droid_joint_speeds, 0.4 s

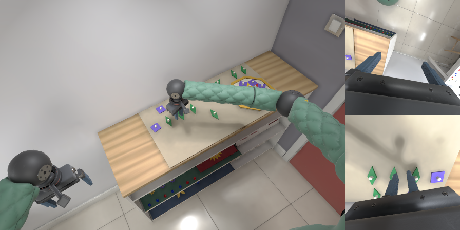R joints 56 32 -62 92 62 -98 42, 820 -137 73, 0 0 -100, -16 99 0, 23. L joints 82 73 -75 122 92 -97 50, 626 397 323, 0 0 -100, 0 100 0, 110. Torso joints 800. Base. Camera 264 186 990, 51 -26 -82, -55 -83 -8

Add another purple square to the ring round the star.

[0.11, -0.44, -0.11, -0.41, -0.10, 0.05, 0.06, 0.79, 0.00, 0.00, 0.00, 0.01, 0.00, 0.00, 0.01, 0.00, 0.001, 0.000, 0.000, 0.000]
